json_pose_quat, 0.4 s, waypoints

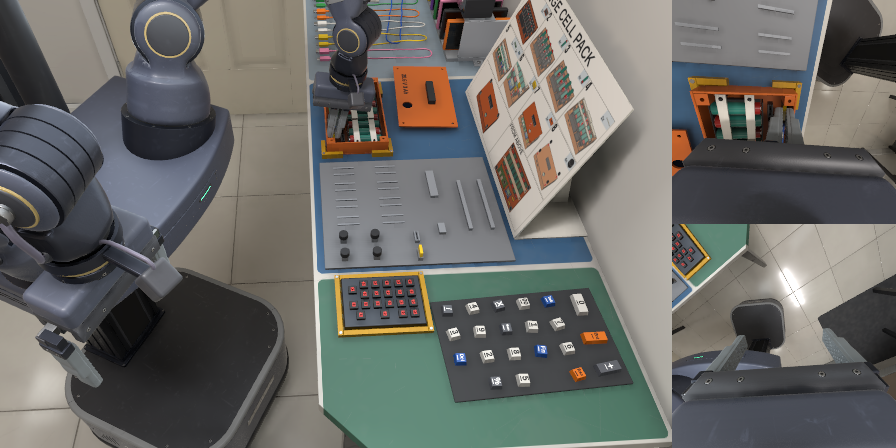R 327 -263 277, 0 0 -100, 0 -100 0, 110. L 292 346 37, -15 -8 -99, -88 -44 17, 4. Base. Camera 629 -432 777, -25 58 -77, 92 40 1
{"right": {"position": [0.327, -0.263, 0.277], "rotation": [0.001, 1.000, 0.000, -0.001], "gripper": 0.110}, "left": {"position": [0.292, 0.346, 0.037], "rotation": [0.074, 0.849, -0.522, -0.045], "gripper": 0.004}, "base": [0.000, 0.000, 0.000]}

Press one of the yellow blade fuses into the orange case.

{"right": {"position": [0.327, -0.262, 0.277]}, "left": {"position": [0.292, 0.346, 0.043], "rotation": [0.075, 0.850, -0.520, -0.045], "gripper": 0.019}}
